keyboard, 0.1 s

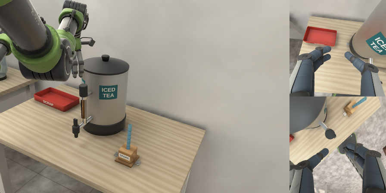R -241 376 894, 11 98 -19, 46 -22 -86, 46, tips 0 -32 146, 12 31 147, -12 31 147. L -396 455 1041, 24 80 55, 91 0 -41, 34, tips 0 26 145, 12 -25 147, -12 -25 147. Base. Camera 724, 4 46 89, 100 -10 0

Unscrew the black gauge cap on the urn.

R> a1 f4 w6 q1 x1
